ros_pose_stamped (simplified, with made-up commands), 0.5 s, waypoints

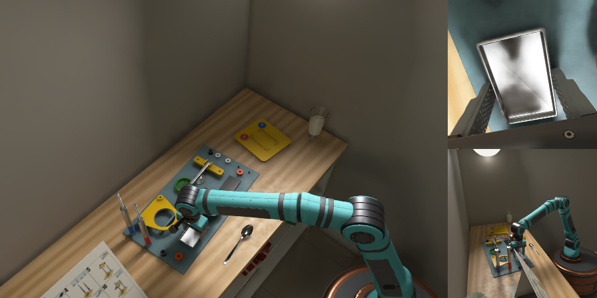R 618 596 28, 0 0 -100, 88 48 0, 66. Base. Camera -30 823 1347, 56 -31 -77, -49 -87 0
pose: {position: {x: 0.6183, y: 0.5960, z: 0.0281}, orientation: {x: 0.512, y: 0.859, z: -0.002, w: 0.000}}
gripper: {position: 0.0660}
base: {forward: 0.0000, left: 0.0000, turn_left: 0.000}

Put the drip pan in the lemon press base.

pose: {position: {x: 0.6288, y: 0.5598, z: 0.1332}, orientation: {x: 0.492, y: 0.871, z: 0.013, w: -0.006}}
gripper: {position: 0.0530}
